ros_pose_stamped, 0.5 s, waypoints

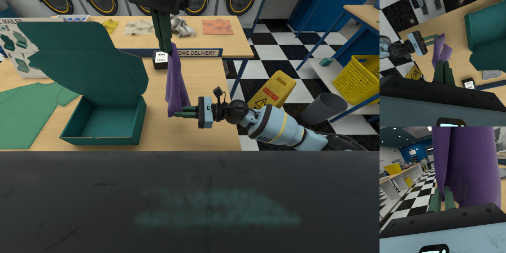R 408 41 185, 3 100 -3, 100 -3 -1, 10. L 449 57 395, 0 1 -100, 52 86 0, 2. Base. Head 0 60. Camera 131 0 560, 50 0 -87, 0 -100 0
right_pose: {position: {x: 0.4080, y: 0.0411, z: 0.1847}, orientation: {x: -0.515, y: -0.498, z: -0.498, w: 0.488}}
right_gripper: {position: 0.0102}
left_pose: {position: {x: 0.4493, y: 0.0575, z: 0.3950}, orientation: {x: -0.267, y: -0.964, z: -0.002, w: 0.001}}
left_gripper: {position: 0.0018}
base: {forward: 0.0000, left: 0.0000, turn_left: 0.000}
head: {pan: -0.001, tilt: 1.049}

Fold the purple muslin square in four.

right_pose: {position: {x: 0.4080, y: 0.0410, z: 0.1846}, orientation: {x: -0.515, y: -0.498, z: -0.498, w: 0.488}}
right_gripper: {position: 0.0052}
left_pose: {position: {x: 0.4494, y: 0.0574, z: 0.3949}, orientation: {x: -0.268, y: -0.963, z: -0.002, w: 0.001}}
left_gripper: {position: 0.0000}
base: {forward: 0.0000, left: 0.0001, turn_left: 0.000}
